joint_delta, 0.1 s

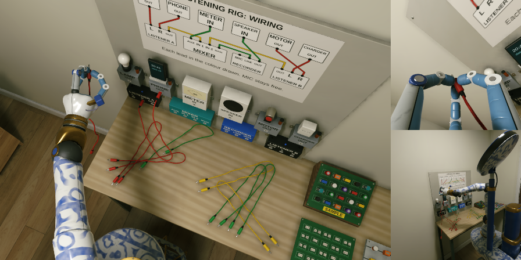R joints -29 -5 10 110 57 -29 117, 552 285 495, 96 28 2, 7 -15 -99, 8, tips 0 -11 133, 11 5 133, -11 6 134. Torso joints 461. Base. Camera 199 -172 1282, 35 13 -93, 38 -92 1

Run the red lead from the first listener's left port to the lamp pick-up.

R515484498442583563389492t500504498i491496494m509496494 B500500500
